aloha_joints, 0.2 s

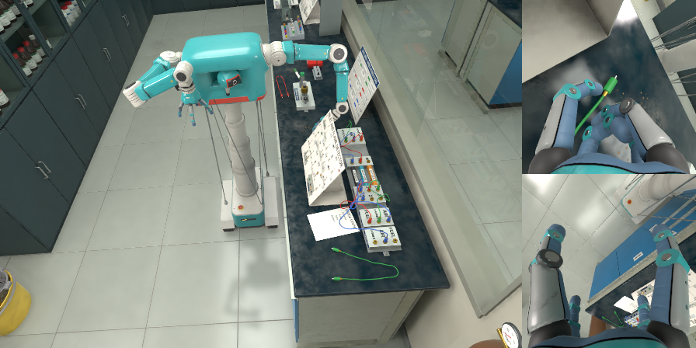R joints 85 40 -46 103 99 -115 -8, 401 -120 1290, 0 0 -100, 0 100 0, 126, tips 0 -73 123, 72 0 123, 0 72 123, -72 0 123. L joints -11 88 -56 90 -14 46 -146, 159 476 889, 17 -70 -69, 17 -67 72, 0, tips 0 -17 96, 20 0 123, 0 17 68, -20 0 123. Torso joints 618. Base. Camera 1650 225 2226, -67 -4 -74, 3 100 -8
[-0.195, 1.540, -0.972, 1.565, -0.236, 0.797, -2.555, 0.00, 0.000, -0.017, 0.096, 0.020, 0.000, 0.123, 0.000, 0.017, 0.068, -0.020, 0.000, 0.123, 1.491, 0.695, -0.811, 1.794, 1.725, -2.000, -0.133, 1.00, 0.000, -0.073, 0.123, 0.072, 0.000, 0.123, 0.000, 0.072, 0.123, -0.072, 0.000, 0.123, 0.618, 0.000, 0.000, 0.000]

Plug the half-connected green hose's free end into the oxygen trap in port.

[-0.200, 1.535, -0.973, 1.590, -0.244, 0.757, -2.556, 0.00, 0.000, -0.023, 0.085, 0.020, 0.000, 0.123, 0.000, 0.018, 0.079, -0.021, 0.000, 0.122, 1.491, 0.695, -0.811, 1.794, 1.725, -2.000, -0.133, 1.00, 0.000, -0.073, 0.123, 0.072, 0.000, 0.123, 0.000, 0.072, 0.123, -0.072, 0.000, 0.123, 0.618, 0.000, 0.000, 0.000]
